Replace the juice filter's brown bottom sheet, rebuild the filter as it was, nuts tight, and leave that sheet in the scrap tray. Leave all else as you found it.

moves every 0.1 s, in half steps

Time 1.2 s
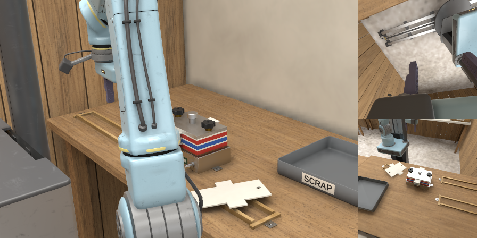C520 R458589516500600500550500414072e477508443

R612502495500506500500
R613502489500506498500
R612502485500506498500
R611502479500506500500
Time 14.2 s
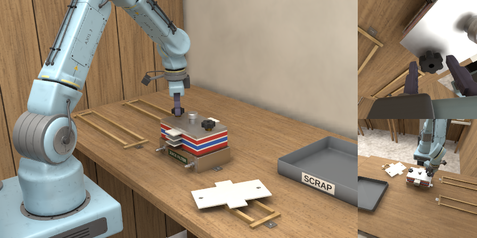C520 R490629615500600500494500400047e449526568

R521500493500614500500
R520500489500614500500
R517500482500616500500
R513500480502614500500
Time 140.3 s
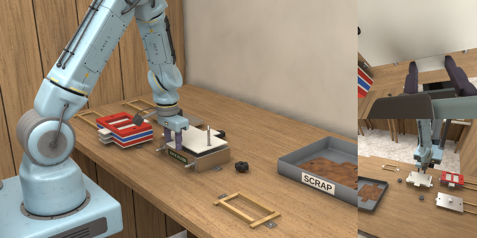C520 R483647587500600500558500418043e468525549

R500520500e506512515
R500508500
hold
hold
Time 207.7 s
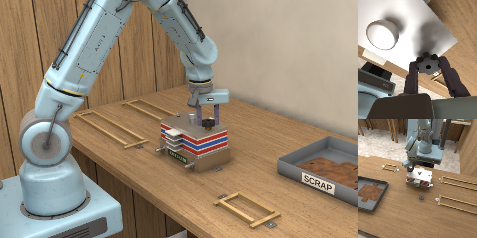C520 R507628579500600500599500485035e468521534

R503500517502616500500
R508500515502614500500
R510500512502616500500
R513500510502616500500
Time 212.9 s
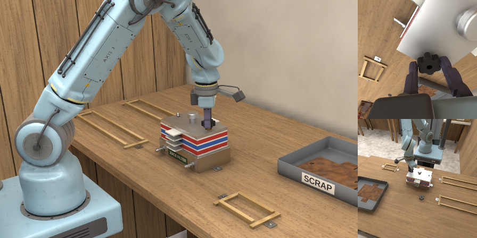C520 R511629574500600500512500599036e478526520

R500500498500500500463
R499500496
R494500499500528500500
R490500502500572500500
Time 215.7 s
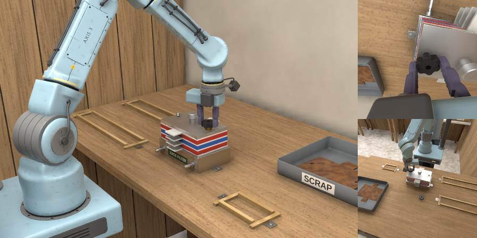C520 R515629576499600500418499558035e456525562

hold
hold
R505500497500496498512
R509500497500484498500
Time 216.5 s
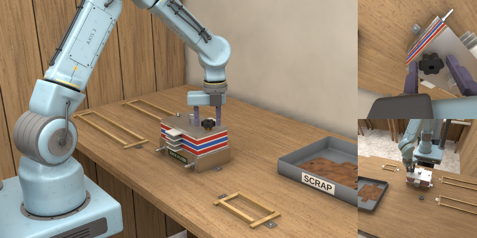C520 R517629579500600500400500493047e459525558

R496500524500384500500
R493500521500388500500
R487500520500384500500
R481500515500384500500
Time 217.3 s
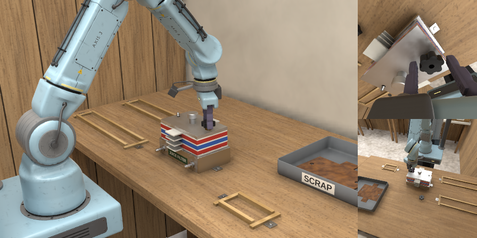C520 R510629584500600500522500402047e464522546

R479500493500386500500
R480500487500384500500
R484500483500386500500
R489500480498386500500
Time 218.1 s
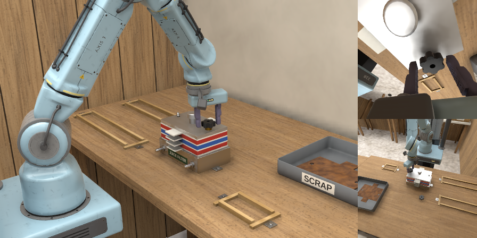C520 R506629576500600500593500537047e469521531

R511500481500392500500
R515500482500390500500
R516500490500392500500
R520500499498396500500
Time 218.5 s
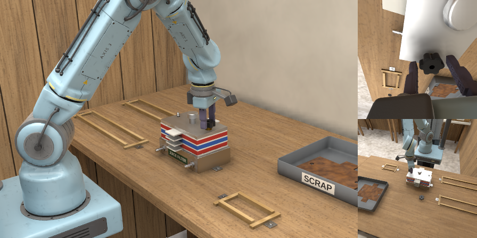C520 R509629574500600500545500589047e475524522

R516502500500424500500
R508502501500464500500
hold
hold
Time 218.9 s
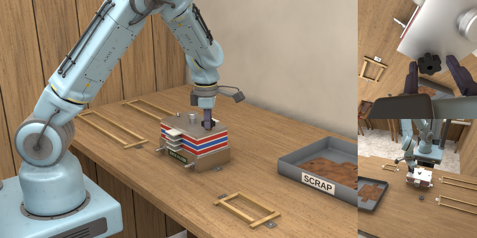C520 R511629574500600500512500599047e478526520

R500500500500500500460
R500498500500500500460
R500500500500502500460
R500500500500502500461
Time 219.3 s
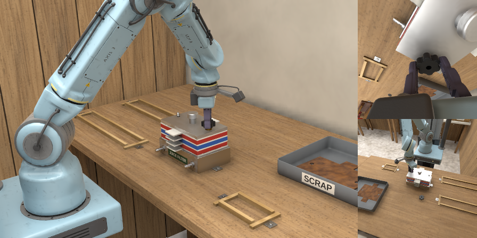C520 R511629574500600500512500599036e478526520

hold
hold
hold
R496500497500528502500
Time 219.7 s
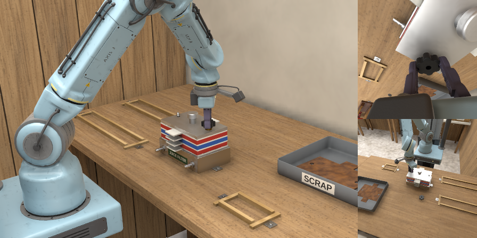C520 R511629574500600500512500599035e478526520

R490500500500570502500
R487500506500600502500
R487500508500610502500
R488500510500612500500
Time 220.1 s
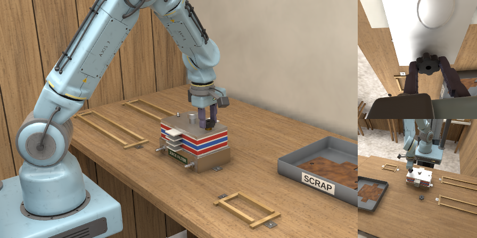C520 R508629576500600500577500564035e473523526

R490500513500612500500
R494500513502612500500
R498500516502614500500
R500500516502616500500
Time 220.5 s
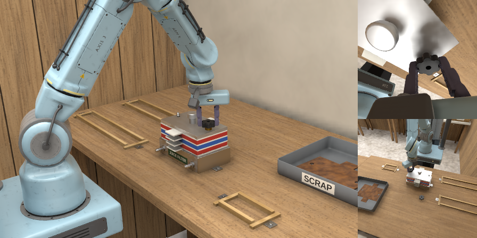C520 R507629579500600500599500486035e469522534

R504500515500618500500
R508500513502616500500
R510500512502616500500
R513500508500618500500e492504527
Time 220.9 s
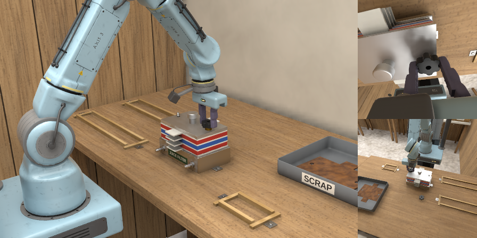C520 R509629582500600500552500415035e465522542

R514500504502616500500
R516500502502614500500
R514500498502616500500
R515500494502618500500
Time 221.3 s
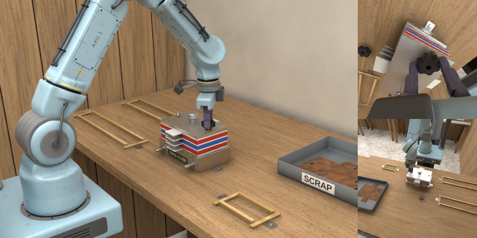C520 R513629583500600500468499405035e464523548

R514500490502614498500
R512500488502616498500
R508500485502618498500
R506500485500616498500
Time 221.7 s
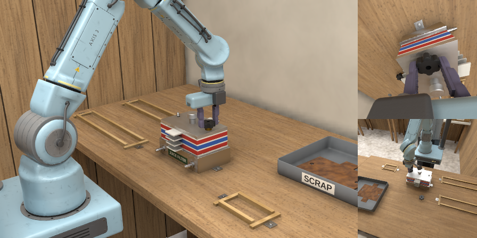C520 R515629581499600500411499453035e461524554

R503500482500616498500
R499500482500616498500
R495500483500616498500
R494500485500602498500
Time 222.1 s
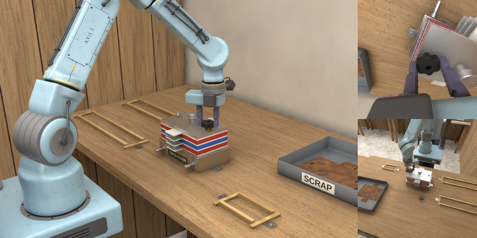C520 R515629577499600500407499538035e457525560

R495498491500558498500
hold
R500498498500502498500
hold
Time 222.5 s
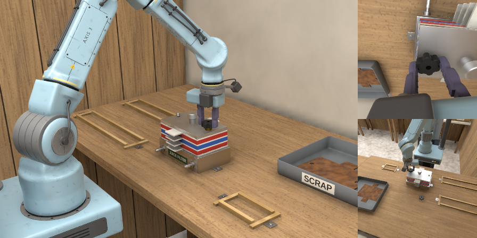C520 R515629576499600500421499561035e455525562

R502498498500498498512
R505498497500494498500
R508500499500478498500
R511502510500436500500
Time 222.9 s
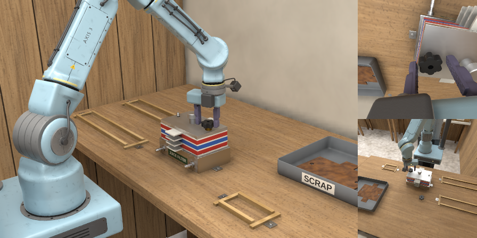C520 R516629576500600500413500550047e456525562

R510500516498400500500e525496471
R505500521500386500500
R501500522500386500500
R496500524500386500500
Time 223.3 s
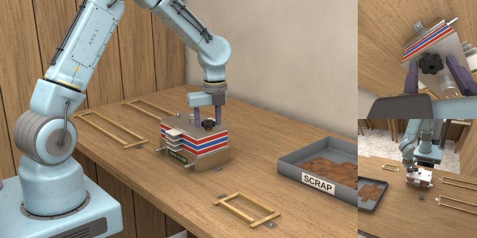C520 R517629580500600500405500468047e461524556

R489500521500384500500
R485500516500388500500
R482500513500386500500
R480500511498384500500
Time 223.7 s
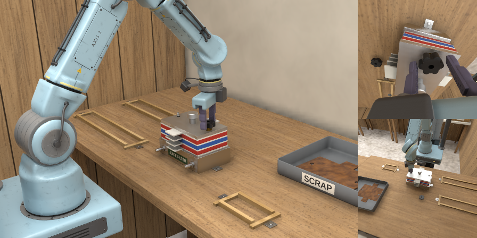C520 R514629584500600500453500412047e463523550

R479500507498386500500
R478500501500386500500
R477500494500386500500
R479500491500386500500
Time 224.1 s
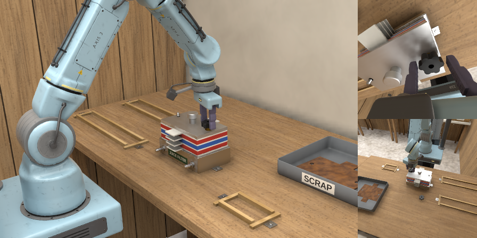C520 R509629584500600500547500411047e465522544

R481500489500384500500
R485500481500386500500
R487500480498384500500
R493500479500386500500e517502456
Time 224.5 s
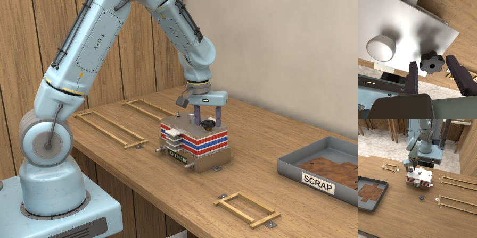C520 R506629580500600500598500478047e467521537

R499502478500386500500e521504455
R504500476500388500500
R507500479500388500500
R511500481500392500500
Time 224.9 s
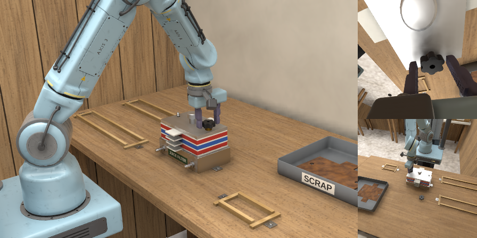C520 R507629575500600500581500559047e471522528

R515500484500392500500
R517500493500394500500
R521500497500396500500
R516502500500430500500
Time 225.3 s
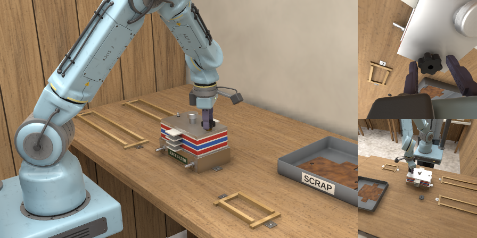C520 R510629574500600500524500597047e477525520

R506502501500474500500
R500500500
R500500500500500500500
R500500500
R500500500500500500460
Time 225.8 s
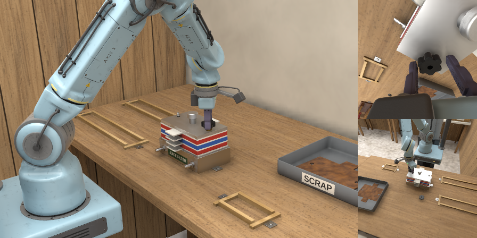C520 R511629574500600500512500599047e478526519

R498500500500500500460
R498500500500500500460
R500500500500500500462
hold
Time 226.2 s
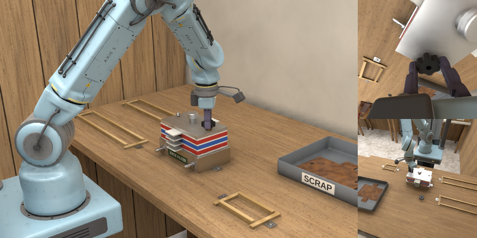C520 R511629574500600501512499599035e478526520

hold
R499500496500504500500
R494500499500536500500
R488500502500578500500
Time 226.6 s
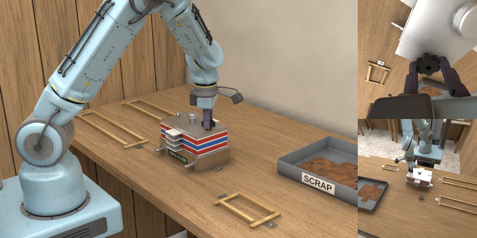C520 R510629574500600500522500598035e477526521

R485500506500602500500
R487500508500610500500
R488500510500612500500
R492500513500614500500
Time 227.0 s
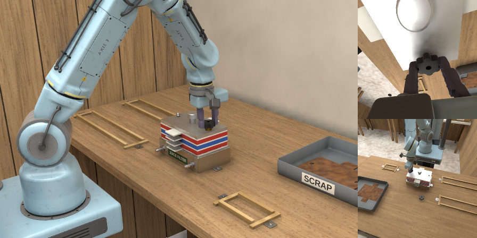C520 R508629576500600500585500553035e472523528

R494500513502614500500
R498500516502614500500e485496530
R502500514502612500500
R504500515502612500500
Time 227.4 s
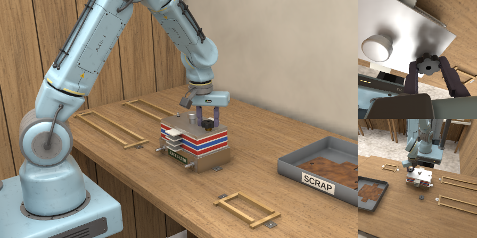C520 R507629580500600500596500473035e468522536

R508500513502612500500
R511498510502612500500
R513498508502612500500
R514498504502612500500
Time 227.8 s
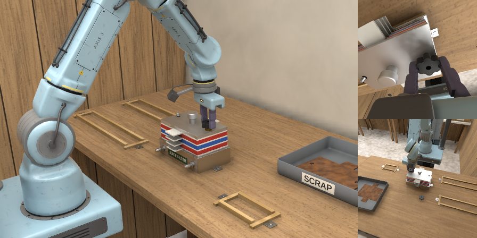C520 R510630583500600500535500406035e466522543

R514498502502612500500
R514498498502610500500
R515498494502612498500
R513498492502610498500
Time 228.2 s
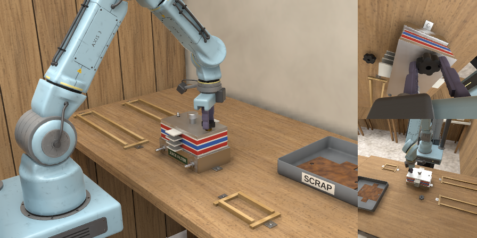C520 R514630582500600500455499411035e463523550

R512498488502612498500
R510498485502612498500
R506498487500600498500e490502515
R504498488500582498500e490500511
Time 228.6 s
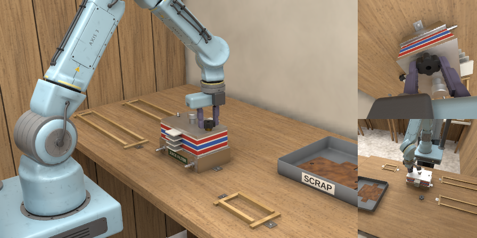C520 R516630580499600500406499466035e461524554

R502498488500576498500
R500498488500576498500
R498498488500574498500
R498498488500574498500
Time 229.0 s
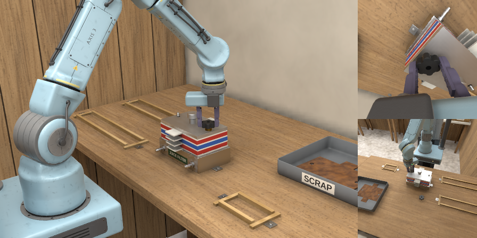C520 R516630578500600500401500517035e459524558

R496498487500576498500
R494498489500576500500
R495498491500556500500
R497498495500528500500
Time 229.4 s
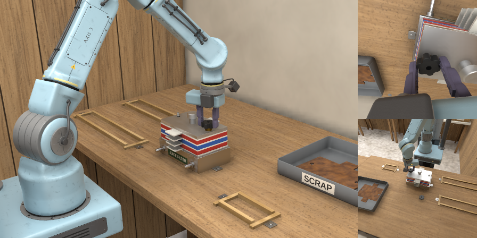C520 R515630576500600500416500554036e456525561

hold
hold
R500498500500506500511
hold
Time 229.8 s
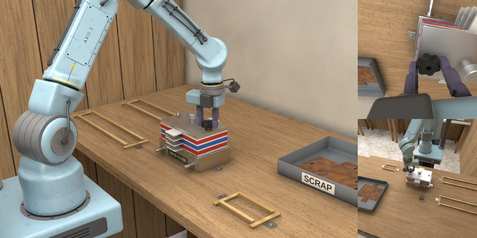C520 R515630576500600500417500556038e456525561

hold
hold
R500494500
R502476498
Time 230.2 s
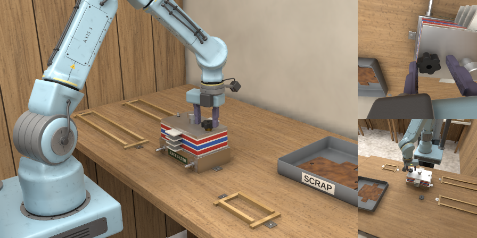C520 R515628576500600500418500557047e456525561

R505460509500490500500
R508462542500458500500
R512472577500424500500
R515488597500404500500
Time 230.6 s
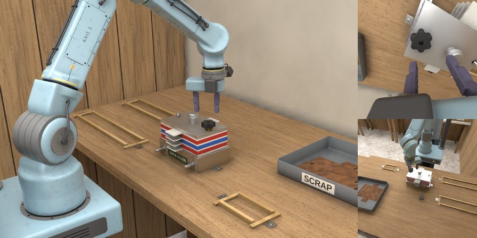C520 R517622584500600500405500531047e455524561

R516500606500396500500
R514512605500396500500
R516518608500394500500
R516526604500396500500
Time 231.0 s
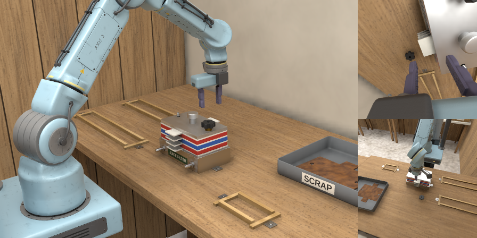C520 R520623607500600500411500454047e462532567

R515536601500398500500
R514550595500406500500
R513562583500416498500
R511580562500436498500
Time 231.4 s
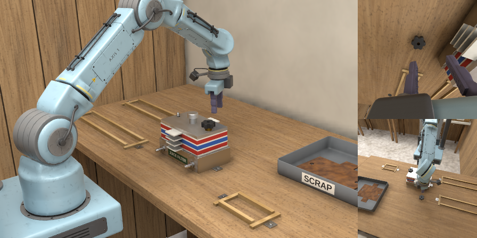C520 R523636629500600500468500405047e472546576

R506586539500460500500
R501576518500482500500
R501558506
R500528500
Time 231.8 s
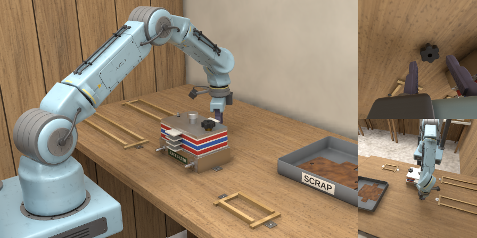C520 R524650633500600500480500402047e476557581

hold
hold
hold
R499514496500496500500
R495528493502494500500
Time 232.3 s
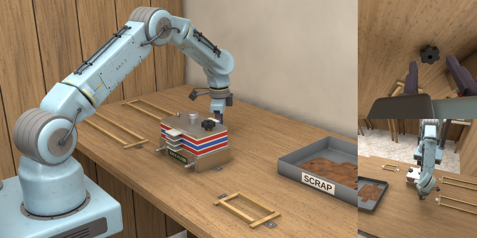C520 R524651633500600500481500402047e477558581

R495532493
R497528493
R501518496
hold
